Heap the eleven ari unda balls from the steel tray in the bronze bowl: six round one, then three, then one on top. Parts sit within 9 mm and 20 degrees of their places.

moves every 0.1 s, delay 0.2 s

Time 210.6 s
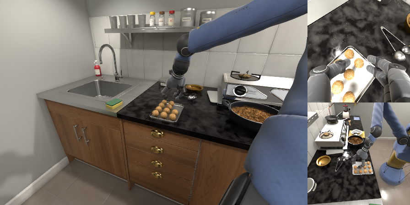C526 R527588448490588546595495530045t500466677i515533678m485533678e614468345 E457526

R500513499t500505500i500495500m500495500
R500528499
R501529499t500505500m500495500
R501517499t500505500i500495500m500495500
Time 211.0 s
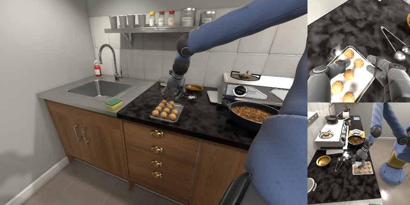C526 R527589448490588546595495530043t500467677i515532678m485532678e614469346 E457526

R500506498t500505500m500495500
Rt500505500i500495500m500495500
Rt500501500i500499500m500499500
Rt500503499i500498499m500497499
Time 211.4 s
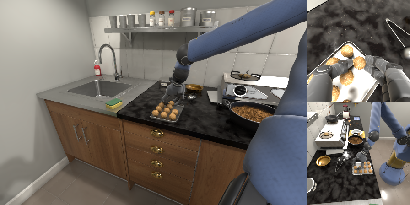C526 R528599448490588546595495530031t500473677i515526678m485526678e614473350 E457526

Rt500506497i500496498m500495498
Rt500508497i500494498m500494498
Ri500495499
R500497499i500494499m500494498
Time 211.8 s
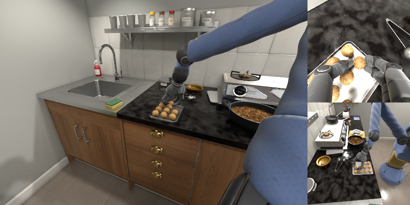C526 R528599448490588546595495530029t500474676i515525678m485525678e614473350 E457526

R500489499
R501479500
R505470506501505500500
R511468514500510500500
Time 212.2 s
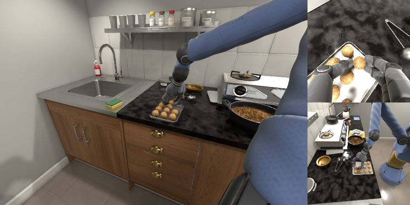C526 R528596448490588546595495530028t500475676i515525678m485525678e614472349 E457526

R520475527500513500500
R528485537500513500500
R533493543500513500500
R533496543501513500500
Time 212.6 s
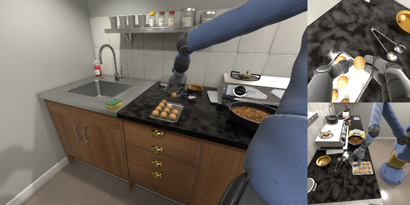C526 R534586457497588547599495516028t500475676i515525678m485525678e611468347 E457526

R533497543501513499500
R533497542501513499500
R533497543501513499500
R533497543502513500500
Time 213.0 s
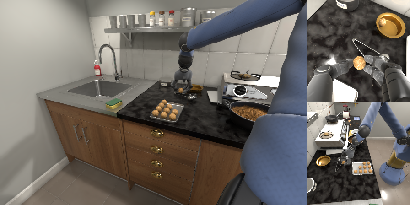C526 R548585475505589546600495498028t500475676i515525678m485525678e607470353 E457526

R533498543502513500500
R533498543501513499500
R533498543501513499500
R532497543501513499500
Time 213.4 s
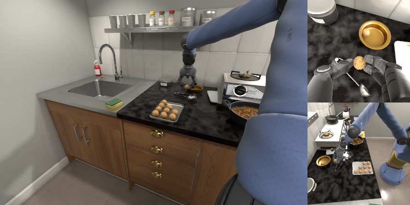C526 R562585494513589544598496479028t500475676i515525678m485525678e600473361 E457526

R533498543501512500500
R531498542502512500500
R529499538502513499500
R524500533502513499500
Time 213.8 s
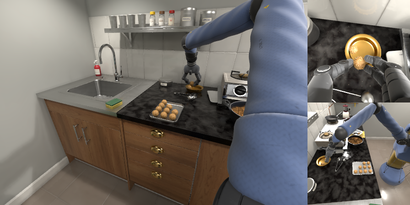C526 R576585512521589540592495462028t500475676i515525678m485525678e590479372 E457526

R517501524501510499500
R512503515501508499500
R506501507
hold
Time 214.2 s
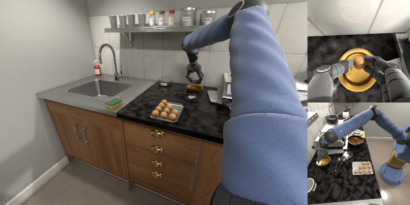C526 R586587525528589536585495447028t500475676i515525678m485525678e578487383 E457526

R500497498501500500500
hold
R499500499
R499509499
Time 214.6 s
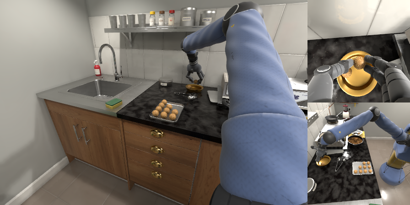C526 R587587526529588537583495445028t500475676i515525678m485525678e576489385 E457526

R498518499
R499522499
R500519499
R500513498
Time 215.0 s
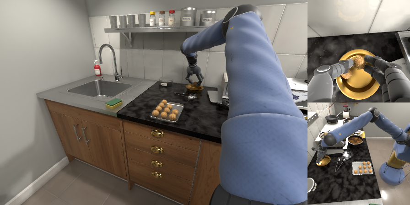C526 R586593527529588536583495445028t500475676i515525678m485525678e576491386 E457526

R499507498
R499502498
hold
hold
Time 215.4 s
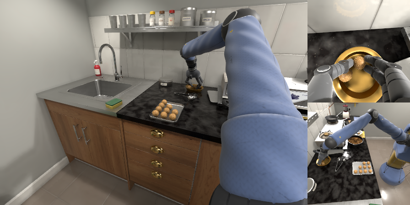C526 R586598527529588537583495445028t500475676i515525678m485525678e577494387 E457526

hold
hold
R501498499
hold
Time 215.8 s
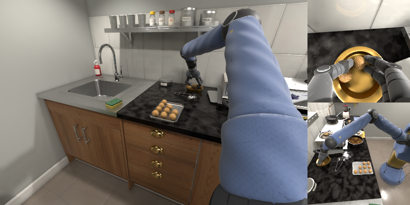C526 R586598527529588537583495445028t500475676i515525678m485525678e577494387 E457526

hold
hold
R500498498t500503499i500497499m500497499
R500499498t500500501i500499500m500499500
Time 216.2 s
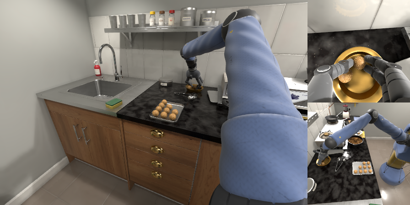C526 R586599527529588537583495445028t500475676i515525678m485525678e577494387 E457526

Rt500499500i500502500m500502500
R500497498t500498500i500503500m500503500
R501490498502499503500t500497499i500504500m500504500
R502483498504498506500t500493500i500506500m500506500e524502493
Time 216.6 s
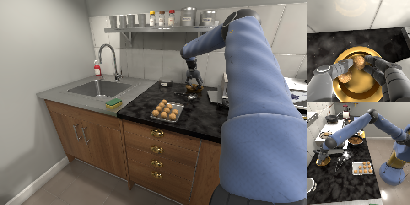C526 R586599527529588537583495445031t500473677i515526678m485526678e577494387 E457526

R504481502505498508500e528506493
R503486507505498507500
R498493510504499504500
R492497508i500501500
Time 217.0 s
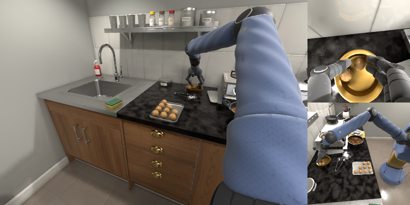C526 R587593528521588542584505447043t500466676i515532678m485532678e585493384 E457526

R489497506
R490497505
R492498505
R492498505
